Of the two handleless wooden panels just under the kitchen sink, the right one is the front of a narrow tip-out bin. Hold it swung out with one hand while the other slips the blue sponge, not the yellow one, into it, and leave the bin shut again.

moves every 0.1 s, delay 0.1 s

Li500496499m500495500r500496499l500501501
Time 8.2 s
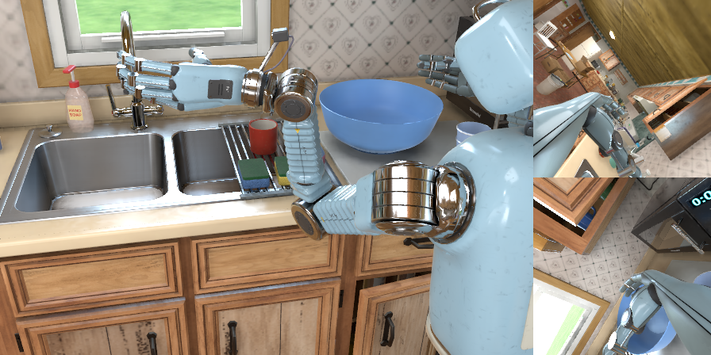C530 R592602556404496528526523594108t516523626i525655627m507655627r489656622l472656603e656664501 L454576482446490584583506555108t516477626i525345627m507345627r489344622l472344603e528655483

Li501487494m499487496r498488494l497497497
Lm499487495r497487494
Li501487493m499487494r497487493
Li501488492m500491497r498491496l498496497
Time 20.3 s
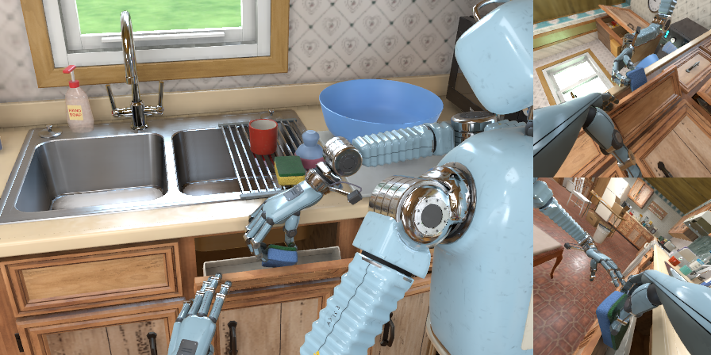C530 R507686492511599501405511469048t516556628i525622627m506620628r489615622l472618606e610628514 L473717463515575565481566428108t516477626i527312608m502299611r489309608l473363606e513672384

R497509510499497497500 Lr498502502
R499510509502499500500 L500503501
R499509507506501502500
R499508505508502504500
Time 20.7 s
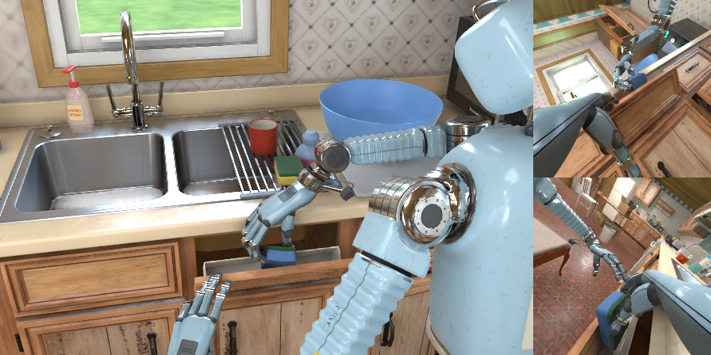C530 R506690496513599504406514468048t516556628i525622627m506620628r489615622l472618606e608630513 L473717463516575564481566428108t516477626i527312608m502299611r489309608l473363606e513672384

R500506504509502505500
R501507503509502505500
R501508503511502506500
R501509503512502506500 Lr499502502
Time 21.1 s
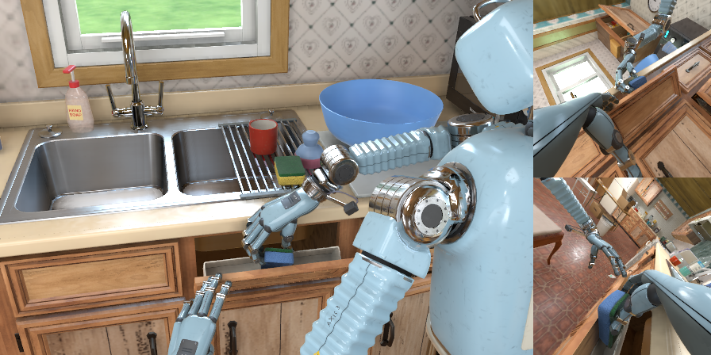C530 R506693498506598519405511472048t516556628i525622627m506620628r489615622l473618606e611630514 L473717463516575564481566427108t516477626i527312608m502299611r489309608l473363606e513672384

R500507502511502506500
R500506502509502505500
R500508503510502505500
R500510503513502507500
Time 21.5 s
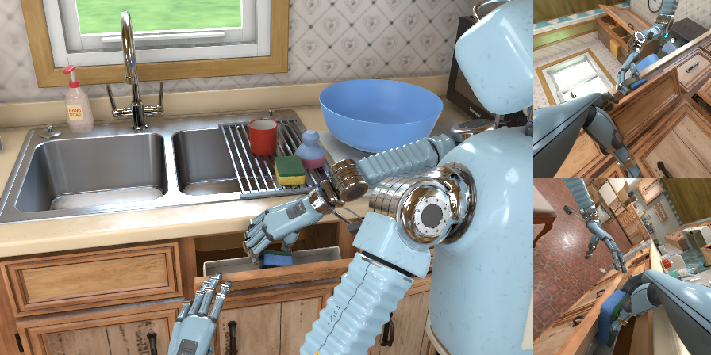C530 R505695499499594534403507477048t516556628i525622627m506620628r489615622l472618606e613635514 L473717463516575564481566427108t516477626i527312608m502299611r489309608l473363606e513672384

R500510503514502508500e508525493
R501511503514503507500e507526491
R501510503511502506500t501500500
R500507502507501504500
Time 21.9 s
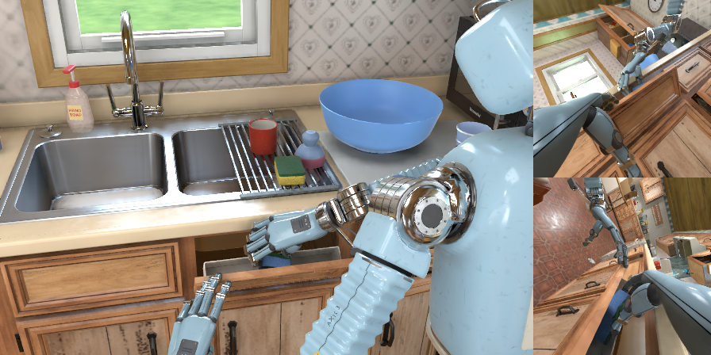C530 R505698501490585552402501480048t515556627i525622627m506620628r489615622l472618606e616645510 L473717463516575564481566427108t516477626i527312608m502299611r489309608l473363606e513672384

R500505502504501502500t501500500
hold
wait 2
Rt501497500i500503500m500504500r500505501l500505501
Rt501490500i500510500m500512500r500515501l500513502
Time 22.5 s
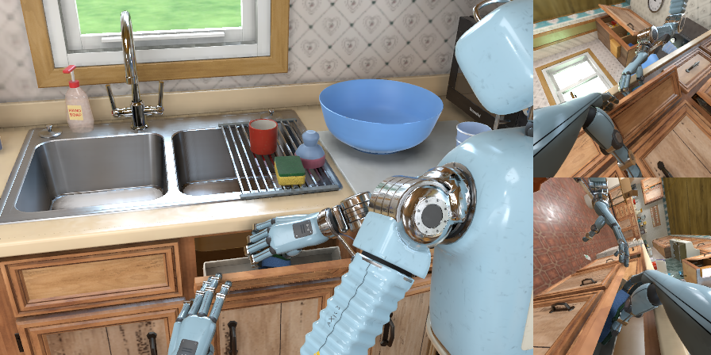C530 R505698502489583555402500481049t515556627i525622627m506620628r489616622l472618606e617647509 L473717463516575564481566427108t516477626i527312608m502299611r489309608l473363606e513672384

Rt501485500i500514500m500517500r500517500l501517501
Rt501486500i499513500r500518499l500517499
Rt502489499i500507500m500508499
Rt502492499l500506499
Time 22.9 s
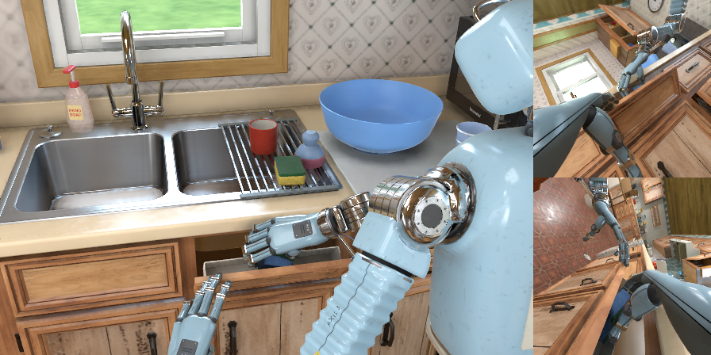C530 R505699502489583555402500481078t515542628i525637627m507636628r489635623l473638607e616647509 L473717463516575564481566427108t516477626i527312608m502299611r489309608l473363606e513672384

Rl500502500
hold
Rt501499500
R501502500
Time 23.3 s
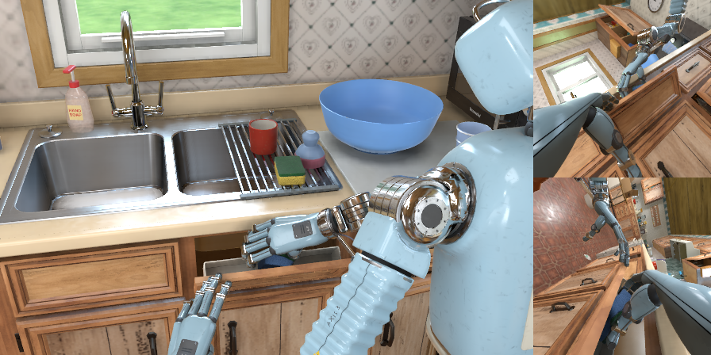C530 R505699502489583555402500481085t516536627i525638628m507638627r489639622l473641606e617647509 L473717463516575564481566427108t516477626i527312608m502299611r489309608l473363606e513672384

R505502501t501501500
R510501502t501502500
R513501503
R514501504t501502500
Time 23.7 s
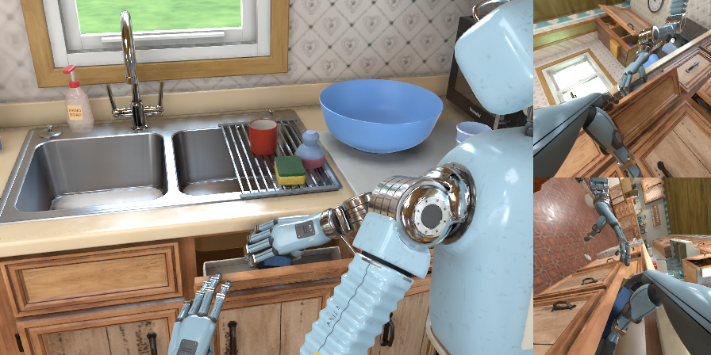C530 R508699502489583555402500481083t517538627i525638628m507638627r489639622l473641606e620648510 L473717463516575564481566427108t516477626i527312608m502299611r489309608l473363606e513672384

R519500504t500501500
R525500506t499501500
R529501507
R530501507
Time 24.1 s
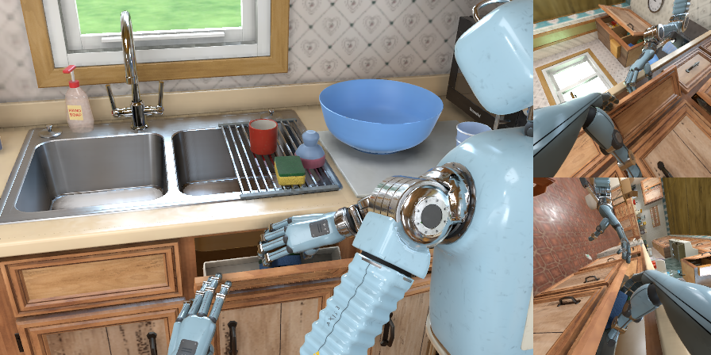C530 R517699504489583555402499481082t517540627i525638627m507638627r489639622l473641606e631648513 L473717463516575564481566427108t516477626i527312608m502299611r489309608l473363606e513672384

R531501507i499499500e529495507
R531501508
R531500507
R530497504499500499500
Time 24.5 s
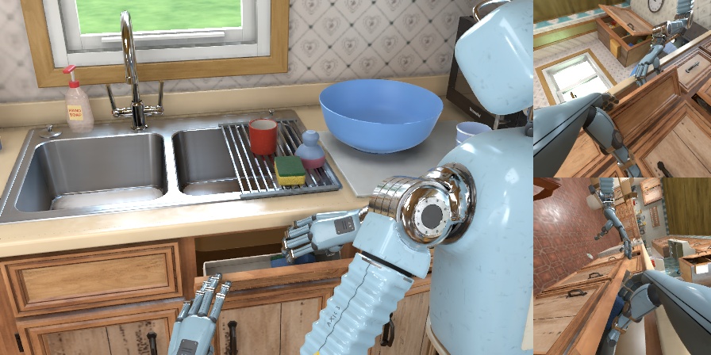C530 R531699506489583555402499481081t516540627i524638627m507638627r489639622l473641606e644647515 L473717463516575564481566428108t516477626i527312608m502299611r489309608l473363606e513672384

R522486495497500498500
R512477486495500498500
R505478485496500499500
R502483489497501499500
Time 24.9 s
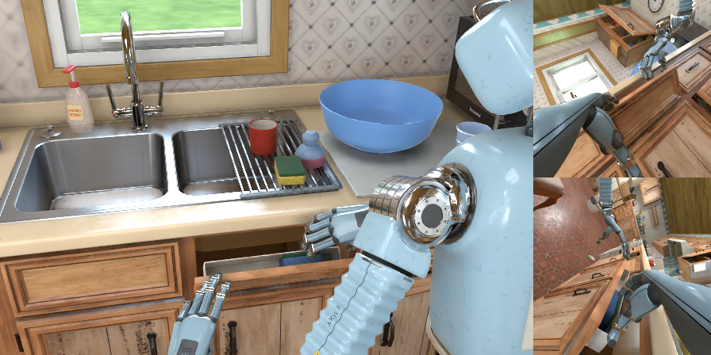C530 R539692503490585551402499481081t516540627i524637627m507638627r489639622l473641606e650642517 L473717463516575564481566428108t516477626i527312608m502299612r489309608l473363606e513672384

R501491494
hold
hold
hold
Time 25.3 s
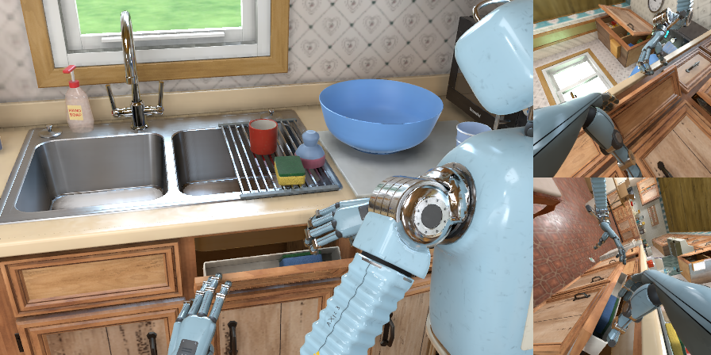C530 R540689500491586549402500482081t516540627i524637627m507638627r489639622l473641606e649641517 L473717463516575564481566427108t516477626i527312608m502299611r489309608l473363606e513672384

hold
R498493499498499500500t500494499i501506500m500505500r500506500l500506500 L501504493
R497485497496500499500t500489501i500516500m500517500r500513500l499517494 L502505486498500499500
R497479495496500499500t501488501i500516500m500515500l500511498e493480507 L502513490500500499500
R497475493495500499500t500487499i500511500m500511500r500509500l500505499 L501519500502500499500m498500500r502501501
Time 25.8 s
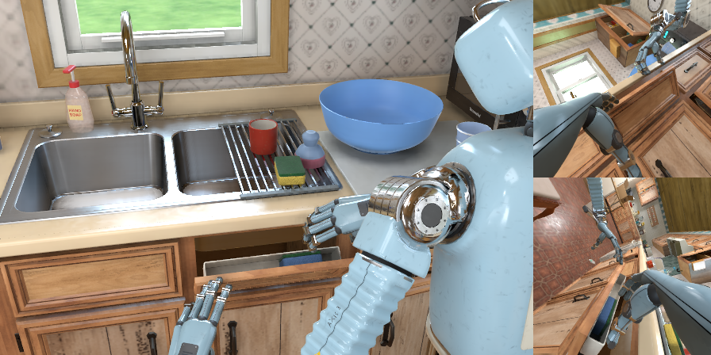C530 R539685500491588546402500482098t516534628i525648628m507649628r489648623l472654603e647636519 L474719460516575564481566427108t516477626i527312608m502301614r488311609l473363606e513672384

R496474494494500499500t500489498r500506500l501497503 L499514513504500499500
R496475494494500499500l500501500 L497505522505500499500
R497479495495500499500 L496494526505500499500
R498483497497500499500 L496486529505500499500
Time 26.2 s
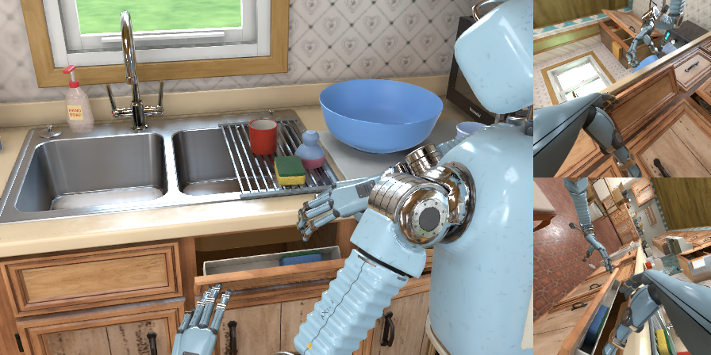C530 R537674496493592539402500481108t516522627i525655628m507655627r489655623l472655604e644627522 L473723466517570569483571432108t516477626i527312608m502302615r489311610l473363606e509675395

R499491498 L495485530505500499500
L495487531505500498500m499499499e497505521
L495488530504500499500m499500500
L496490529504500499500
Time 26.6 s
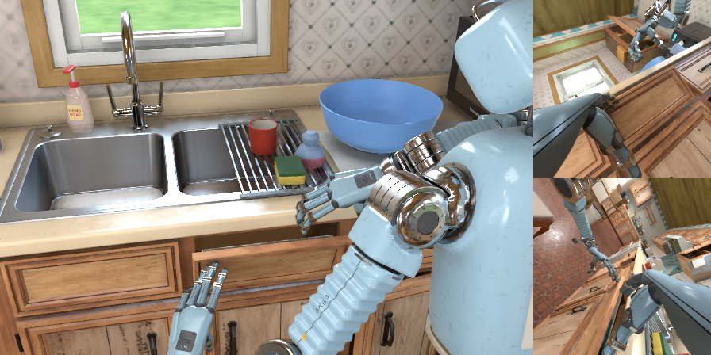C530 R537671496493593537402500482108t516522627i525655628m507655627r489655623l472654604e643625522 L471717480519564574484577438108t516477626i527312608m502302615r489312610l473363606e508676404

L497493523m499501501
L497496517
L498498512
L498498508m499501501
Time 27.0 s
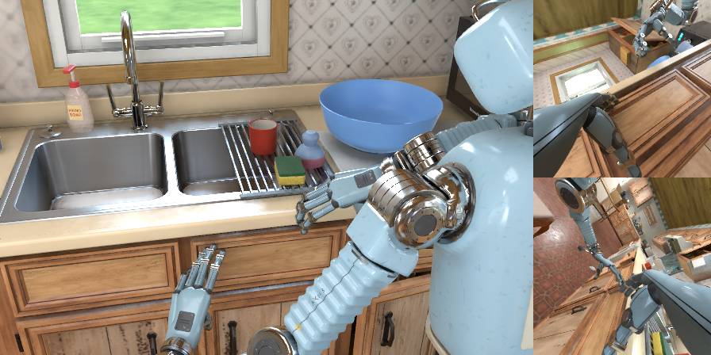C530 R537671496493593537402500482108t516522627i525655628m507655627r489655623l472654604e643625522 L470714489520562576484579440108t516477626i527312608m502303616r489312610l473363606e506676410

L498498499
L498497491
L498496479
L498494470498500500500m499500500
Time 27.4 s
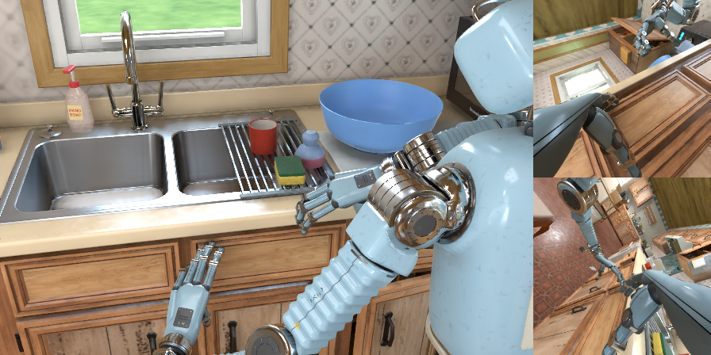C530 R537671496493593537402500482108t516522627i525655628m507655627r489655623l472654604e643625522 L469713487520562576484579440108t516477626i527312608m502303616r489312610l473363606e506676406

L498494467
L499494470499500501500
L499495477499500501500
L500496485499500500500
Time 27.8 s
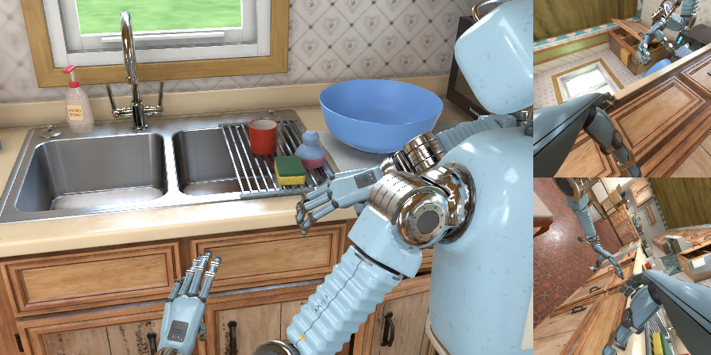C530 R537671496493593537402500481108t516522627i525655628m507655627r489655623l472654604e643625522 L468711474519564575484577438108t516477626i527312608m502303616r489312610l473363606e508674396

L500498493
hold
hold
hold
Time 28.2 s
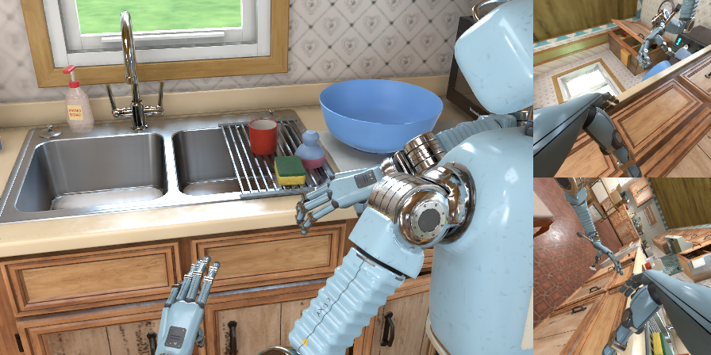C530 R537671496493593537402500481108t516522627i525655628m507655627r489655623l472654604e643625522 L468710471519564574484577438108t516477626i527312608m502303616r489312610l473363606e508673394

hold
hold
hold
hold
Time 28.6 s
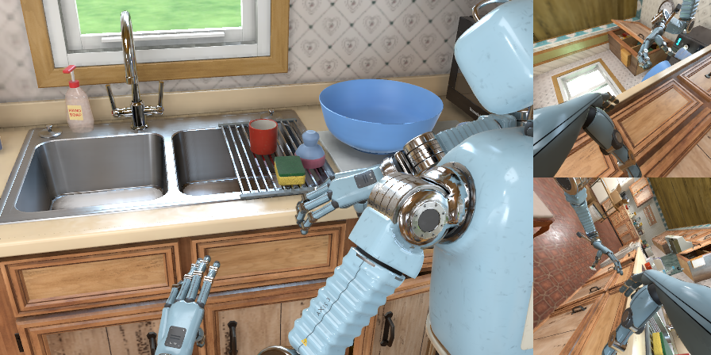C530 R537671496493593537402500481108t516522627i525655628m507655627r489655623l472654604e643625522 L468710471519564574484577438108t516477626i527312608m502303616r489312610l473363606e508673394

hold
hold
hold
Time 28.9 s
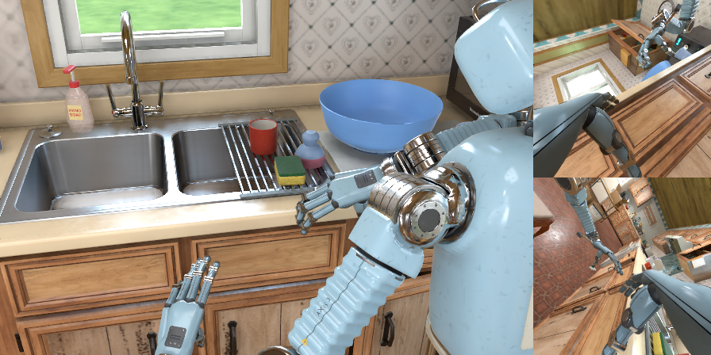C530 R537671496493593537402500481108t516522627i525655628m507655627r489655623l472654604e643625522 L468710471519564574484577438108t516477626i527312608m502303616r489312610l473363606e508673394

hold
hold
hold
hold
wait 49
done
